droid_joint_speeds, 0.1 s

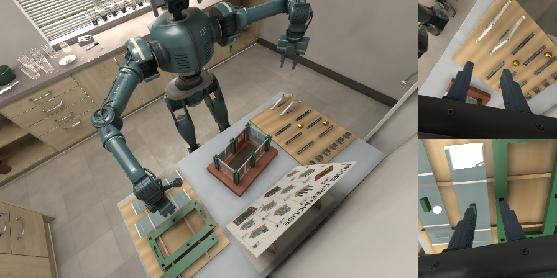R joints 82 47 -91 56 -91 82 -94, 568 -412 913, -1 0 -100, 97 24 -1, 35. L joints 105 74 -87 118 102 -103 -14, 370 330 1092, 0 0 -100, 85 52 0, 40. Torso joints 427. Base. Camera 881 -300 1641, -55 20 -81, 51 85 -13

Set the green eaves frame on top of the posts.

[-0.11, -0.33, 0.06, -0.74, 0.10, -0.09, -0.10, 0.68, 0.00, 0.00, 0.00, 0.01, 0.00, 0.00, 0.00, 0.63, 0.000, 0.000, 0.000, 0.00]
